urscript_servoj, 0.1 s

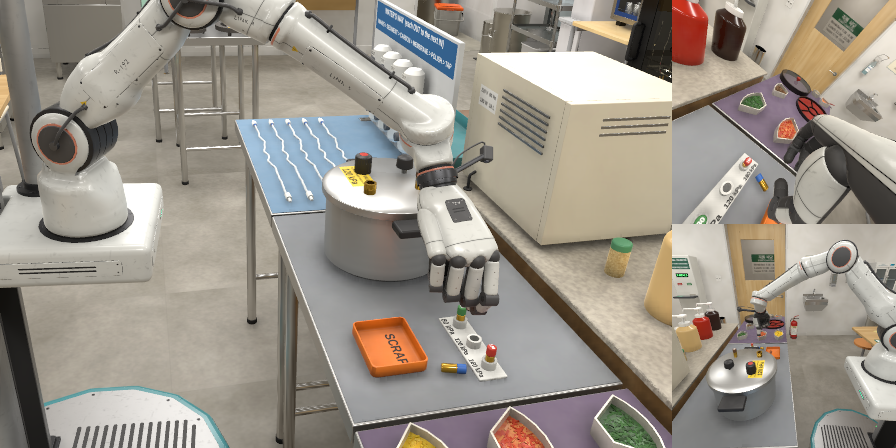R joints 19 37 84 -58 54 72, 698 -325 131, 2 2 -100, 21 -98 -1, 15, tips 24 40 155, 24 93 156, 9 61 105, -14 57 93, -30 56 84. Torso joints 521. Base. Camera 333 -1186 735, 15 87 -46, 99 -15 5
servoj([0.3357, 0.6459, 1.4627, -1.0057, 0.9409, 1.2528])
rq_move(226)
set_thumb([0.024, 0.040, 0.155])
set_index([0.024, 0.093, 0.156])
set_middle([0.009, 0.061, 0.105])
set_ring([-0.014, 0.057, 0.093])
set_little([-0.030, 0.056, 0.084])
set_torso([0.521])
set_base([0.000, 0.000, 0.0000])

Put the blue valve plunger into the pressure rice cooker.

servoj([0.3197, 0.7513, 1.3628, -1.0618, 1.0962, 1.3742])
set_index([0.024, 0.093, 0.157])
set_ring([-0.014, 0.058, 0.094])
set_little([-0.029, 0.055, 0.085])
set_base([0.000, 0.000, 0.0001])
